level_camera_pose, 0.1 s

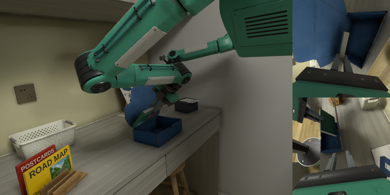R 85 201 1116, -40 77 -49, -79 -1 61, 31. L 19 248 882, -54 75 39, 61 66 -44, 14. Base. Camera 412, -2 22 98, 100 8 0
R521550529460577451421499561031 L505562470446575539561566456014 B500500500

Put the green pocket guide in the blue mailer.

L512568478441567545553574459008
